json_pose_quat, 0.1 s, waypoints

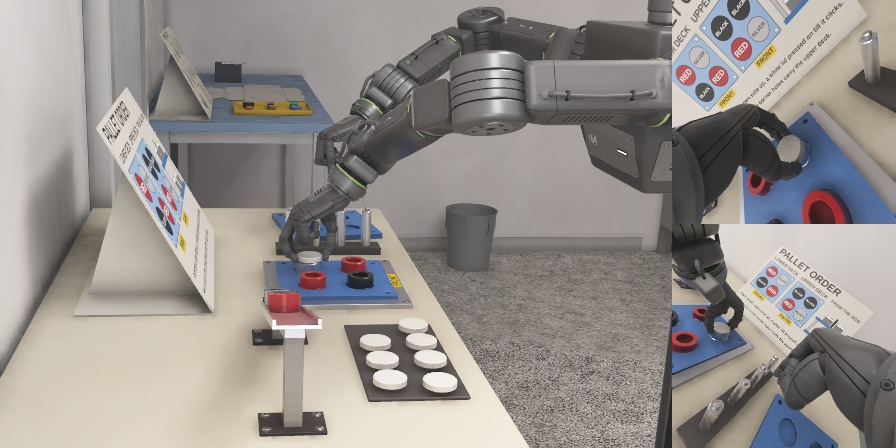R 522 -222 126, 15 24 -96, 93 30 22, 0, tips 17 37 67, 14 40 105, 5 37 62, -8 34 56, -19 32 50. L 576 -49 41, 0 0 -100, -100 0 0, 34, tips 13 -16 104, 20 -62 106, 5 -63 105, -8 -36 47, -18 -35 43. Camera 706 1355 476, -12 -96 -26, -99 11 3
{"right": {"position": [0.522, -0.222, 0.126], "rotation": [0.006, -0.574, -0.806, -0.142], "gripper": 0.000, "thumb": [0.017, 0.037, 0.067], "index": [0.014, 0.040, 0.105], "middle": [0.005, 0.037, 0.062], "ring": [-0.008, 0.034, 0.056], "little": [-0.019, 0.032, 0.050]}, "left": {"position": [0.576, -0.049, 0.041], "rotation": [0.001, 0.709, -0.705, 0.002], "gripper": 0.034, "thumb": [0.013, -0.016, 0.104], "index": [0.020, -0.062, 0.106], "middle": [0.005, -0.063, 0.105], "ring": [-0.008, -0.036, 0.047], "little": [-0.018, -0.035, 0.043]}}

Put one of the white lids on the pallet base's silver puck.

{"right": {"position": [0.522, -0.222, 0.127], "rotation": [0.005, -0.574, -0.806, -0.140], "index": [0.014, 0.040, 0.104], "little": [-0.019, 0.032, 0.051]}, "left": {"position": [0.576, -0.050, 0.042], "rotation": [-0.001, 0.709, -0.705, -0.003], "gripper": 0.045, "thumb": [0.012, -0.009, 0.104], "index": [0.020, -0.070, 0.106], "middle": [0.005, -0.070, 0.105], "ring": [-0.008, -0.035, 0.048], "little": [-0.017, -0.034, 0.044]}}
